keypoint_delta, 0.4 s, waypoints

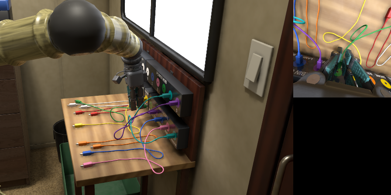R -17 523 1109, 11 99 4, -31 0 95, 12. Camera 1366, 2 41 91, 100 -4 0

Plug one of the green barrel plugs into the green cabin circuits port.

R503499501495499512503499489
